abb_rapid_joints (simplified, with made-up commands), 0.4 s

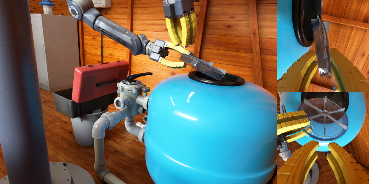R joints 42 29 -68 101 62 -95 79, 580 -108 758, 35 9 -93, 24 -97 0, 22. L joints 25 14 -56 62 -3 16 -49, 643 -34 689, 67 -72 -17, 33 9 94, 26. Camera 229 -725 804, 28 90 -32, 96 -28 5
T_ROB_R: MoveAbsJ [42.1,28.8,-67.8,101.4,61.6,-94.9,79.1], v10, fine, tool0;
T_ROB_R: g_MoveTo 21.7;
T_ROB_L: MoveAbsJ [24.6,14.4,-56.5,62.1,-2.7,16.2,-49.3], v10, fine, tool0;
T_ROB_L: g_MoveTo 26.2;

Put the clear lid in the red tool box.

T_ROB_R: MoveAbsJ [42.2,28.9,-67.8,101.7,62.0,-95.3,79.3], v10, fine, tool0;
T_ROB_R: g_MoveTo 20.0;
T_ROB_L: MoveAbsJ [24.3,14.2,-55.8,62.0,-3.1,17.3,-50.0], v20, fine, tool0;
T_ROB_L: g_MoveTo 1.9;
